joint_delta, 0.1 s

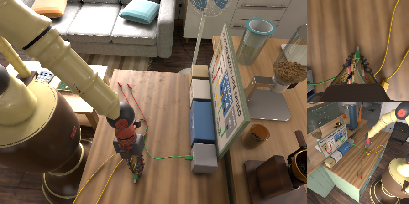R joints 12 6 49 93 -35 25 117, 543 -172 25, 13 -27 -95, -98 10 -17, 13. Torso joints 232. Base. Camera 635 -382 768, -6 58 -81, 100 9 -1

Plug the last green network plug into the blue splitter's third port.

R500500500500500499500487 B500500500
